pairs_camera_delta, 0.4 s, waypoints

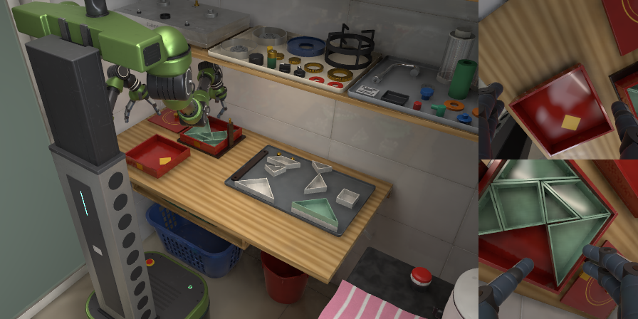R -135 -220 2098, -28 80 53, -95 -16 -27, 59, tips 0 -39 146, 12 38 147, -12 37 147. L -440 -200 1987, 1 81 59, 94 -20 26, 126, tips 0 75 145, 12 -74 147, -12 -74 147. Base. Camera 1183, -1 -81 -59

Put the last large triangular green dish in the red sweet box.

R: position x=+92 y=+8 z=-98 rotation rx=+0.3 ry=+7.8 rz=+2.5 grip=+27 thumb thumb_x=+0 thumb_y=-14 thumb_z=+0 index index_x=+0 index_y=+14 index_z=+0 middle middle_x=+0 middle_y=+14 middle_z=+0 | L: position x=+0 y=+0 z=+0 rotation rx=+0.1 ry=-0.1 rz=+0.1 | base forward=+0 left=+0 turn_left=+0.0
